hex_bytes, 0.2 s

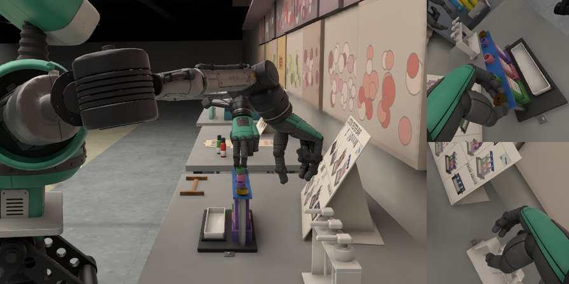R 160 232 924, 0 100 0, 87 0 50, 38, tips 15 20 125, 24 74 125, 7 74 126, -10 40 66, -22 40 59. L 70 297 1311, 1 100 -1, -4 1 100, 17, tips 20 -34 123, 24 -65 125, 5 -66 124, -10 -42 56, -22 -42 51. Base. Camera 1297, 0 17 98, 100 1 0

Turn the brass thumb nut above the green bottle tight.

8008008008008008009A78008008008008008008008008008008008008008008007F37F87F581580FAC3FE6800800800800800800800800800800800800800800800800800800
